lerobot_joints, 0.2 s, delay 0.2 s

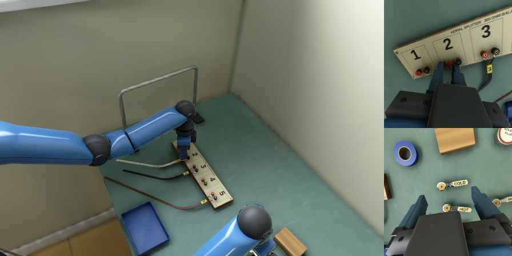R joints 8 23 102 0 -108 -2, 597 -288 93, 29 -4 -96, -10 -100 1, 94. L joints -6 46 53 0 -99 -35, 683 152 36, 0 0 -100, -65 -76 0, 20. Torso joints 609. Camera 210 -399 888, 49 52 -70, 76 -64 5
{"right_j1.pos": 8.0, "right_j2.pos": 22.9, "right_j3.pos": 102.4, "right_j4.pos": 0.2, "right_j5.pos": -108.2, "right_j6.pos": -2.4, "right_grip.pos": 100, "left_j1.pos": -6.1, "left_j2.pos": 45.9, "left_j3.pos": 53.0, "left_j4.pos": -0.2, "left_j5.pos": -98.8, "left_j6.pos": -34.5, "left_grip.pos": 21, "t1.pos": 609.2}

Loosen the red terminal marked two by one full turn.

{"right_j1.pos": 8.1, "right_j2.pos": 22.9, "right_j3.pos": 102.5, "right_j4.pos": 0.2, "right_j5.pos": -108.2, "right_j6.pos": -2.4, "right_grip.pos": 100, "left_j1.pos": -5.6, "left_j2.pos": 47.9, "left_j3.pos": 49.1, "left_j4.pos": -0.1, "left_j5.pos": -96.9, "left_j6.pos": -83.1, "left_grip.pos": 21, "t1.pos": 609.3}
